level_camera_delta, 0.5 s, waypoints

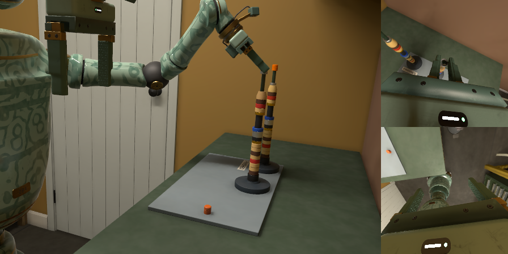R -159 68 533, 0 100 0, -28 0 -96, 110. L 209 56 986, 73 68 -8, -11 0 -99, 18. Base. Camera 428, 1 24 97, 100 -6 0

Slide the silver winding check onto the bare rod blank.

R500500500 L501546501500500500491 B500500500
